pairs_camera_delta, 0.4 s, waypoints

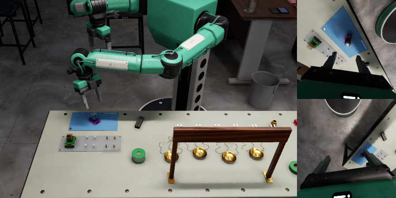R -225 -232 1434, -3 78 62, 73 44 -52, 110. L -245 15 1367, 17 88 45, 70 -43 57, 64. Camera 1784, 3 -78 -62

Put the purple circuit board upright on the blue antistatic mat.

R: position x=+1 y=+1 z=+0 | L: position x=+0 y=+0 z=+0 rotation rx=-0.1 ry=-0.2 rz=+0.1
